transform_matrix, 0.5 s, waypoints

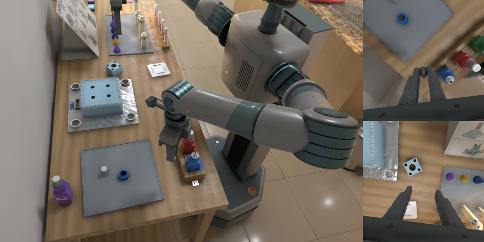R 457 -498 1067, 0 0 -100, -26 -96 0, 56. L 513 205 1025, 1 0 -100, -75 -66 -1, 19. Base. Camera 768 632 1767, -35 -55 -75, -89 45 9
right matrix: 0.964 -0.264 0.003 0.457 -0.264 -0.964 0.000 -0.498 0.003 -0.001 -1.000 1.067; gripper: 0.056
left matrix: 0.664 -0.747 0.009 0.513 -0.747 -0.664 0.003 0.205 0.003 -0.008 -1.000 1.025; gripper: 0.019
base: 0.000 0.000 0.000

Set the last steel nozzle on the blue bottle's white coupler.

right matrix: 0.965 -0.264 0.003 0.458 -0.264 -0.965 -0.001 -0.498 0.004 0.000 -1.000 1.067
left matrix: 0.873 -0.488 -0.002 0.418 -0.488 -0.873 0.002 0.202 -0.003 -0.001 -1.000 1.025; gripper: 0.000
